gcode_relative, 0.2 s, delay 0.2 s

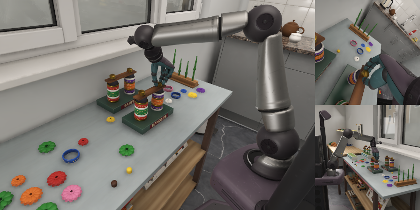R 523 140 161, 0 1 -100, 26 -97 -1, 21, tips 14 28 124, 24 65 125, 6 64 125, -10 42 56, -22 41 51. Base. Camera -120 596 536, 69 -49 -53, -54 -84 8

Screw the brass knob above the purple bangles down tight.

G91 G1 X0.0 Y0.0 Z0.0 A0.3 B-0.2 C-0.9 S6.2
M100 (thumb) 2.3 0.8 0.0
M100 (ring) 0.5 1.5 -0.6
